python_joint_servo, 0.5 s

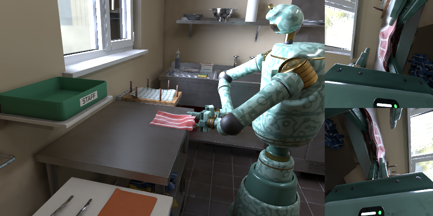R joints 68 24 -125 106 -2 -109 67, 477 -77 899, 98 18 -11, 11 1 99, 5. L joints 57 22 -107 101 -21 -90 47, 491 11 916, 95 -29 -4, -4 2 -100, 50. Torso joints 361. Base. Camera 352 1234 1413, 22 -91 -34, -97 -25 3
right.servo_j([1.190, 0.419, -2.187, 1.859, -0.027, -1.906, 1.173])
right.gripper.move(0.005)
left.servo_j([0.988, 0.392, -1.875, 1.754, -0.367, -1.566, 0.815])
left.gripper.move(0.050)
torso.move(0.361)
base.move(0.000, 0.000, 0.000)

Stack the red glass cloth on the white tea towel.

right.gripper.move(0.000)
left.servo_j([0.973, 0.396, -1.860, 1.755, -0.364, -1.587, 0.815])
